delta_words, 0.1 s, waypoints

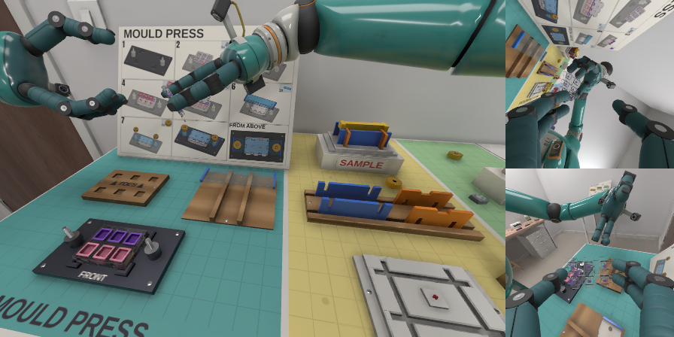R -109 72 282, -82 37 -43, -40 16 90, 64, tips 0 -41 145, 12 40 147, -12 40 147. L -202 35 291, 99 0 12, -6 -87 49, 62, tips 0 42 146, 12 -37 147, -12 -37 147. Base. Head -12 34. Camera 242, 0 57 82, 100 0 0

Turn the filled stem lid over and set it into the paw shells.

R left 17 up 23 away 13 tipnear 16 cw 15 tipleft 10 close 14t500504499i500497499m500498500 L down 1 near 1 tipaway 0 close 5t500497500i500502500m500502500 B500500500 E502499
